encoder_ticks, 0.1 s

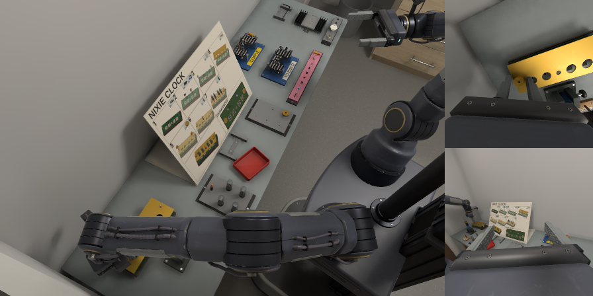R joints 41 -12 -20 125 68 89 52, 326 -314 1110, 76 64 -7, 64 -76 -5, 110. L joints 41 38 8 65 -23 67 -44, 467 560 862, -1 0 -100, -27 -96 0, 33. Torso joints 453. Camera 184 595 1759, 27 -44 -86, -80 -60 5
2515,1917,1817,3472,2819,3061,2637,110,2520,2478,2137,2789,1785,2813,1549,33,453

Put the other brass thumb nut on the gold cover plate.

2515,1917,1816,3472,2819,3061,2636,110,2511,2456,2138,2785,1789,2839,1550,33,453
